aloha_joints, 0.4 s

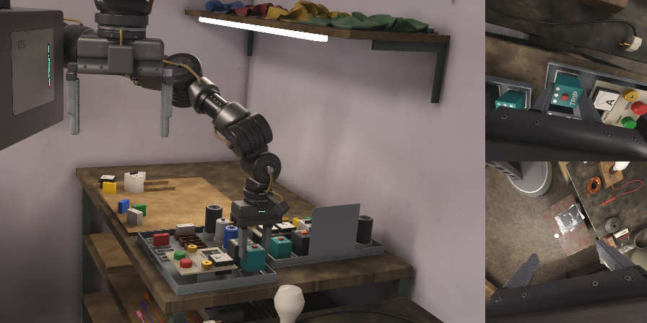R joints 153 46 -147 97 -83 37 -163, 461 -477 448, 0 0 -100, 97 26 0, 110. L joints 84 -13 -131 36 -60 27 -92, 633 41 67, 0 0 -100, -87 -49 1, 45. Torso joints 846. Camera 698 -1308 628, -8 97 -25, 99 9 7
[1.473, -0.225, -2.279, 0.634, -1.040, 0.473, -1.602, 0.41, 2.671, 0.811, -2.562, 1.689, -1.444, 0.649, -2.848, 1.00, 0.846]

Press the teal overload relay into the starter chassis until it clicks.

[1.463, -0.228, -2.285, 0.625, -1.033, 0.472, -1.598, 0.30, 2.671, 0.811, -2.562, 1.690, -1.444, 0.649, -2.847, 1.00, 0.846]
